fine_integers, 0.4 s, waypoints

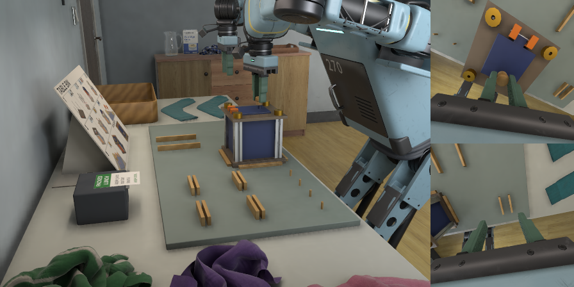R 389 -306 227, 0 0 -100, 1 -100 0, 60. L 366 6 195, 0 0 -100, 26 -96 0, 22. Base. Camera 705 1114 449, -17 -93 -32, -98 19 -2
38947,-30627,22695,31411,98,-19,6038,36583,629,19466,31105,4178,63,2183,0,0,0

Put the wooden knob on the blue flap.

38926,-30551,22713,31387,102,-53,6038,36627,638,18275,31150,4193,-44,941,-48,-37,2
